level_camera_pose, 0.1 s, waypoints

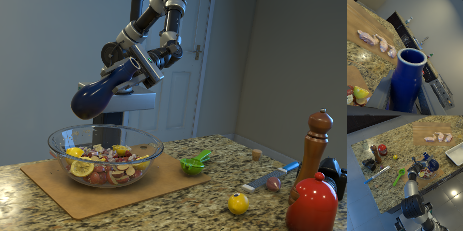R -144 222 1081, -54 23 -81, -67 -70 25, 45. Camera 513, 3 27 96, 99 -12 0
R464555520446523419433430525045

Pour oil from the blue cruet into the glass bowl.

R449561519441521422452413513035
